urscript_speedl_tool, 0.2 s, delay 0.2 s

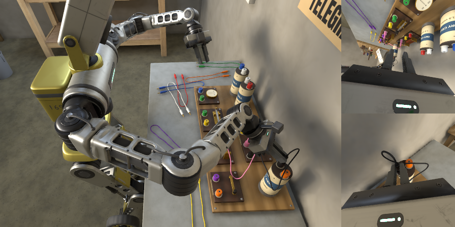R 353 630 359, 72 58 -38, -47 0 -88, 10. L 141 586 835, 28 67 -69, 93 0 37, 24. Base. Camera 845, -1 75 66, 100 2 0

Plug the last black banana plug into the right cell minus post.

speedl(in_tool([0.000, 0.000, 0.000, 0.00, 0.00, 0.00]), a=5) # right
rq_move(199) # right
speedl(in_tool([0.000, 0.000, 0.000, 0.00, 0.00, 0.00]), a=5) # left
rq_move(200) # left
set_base([0.000, 0.000, 0.00])
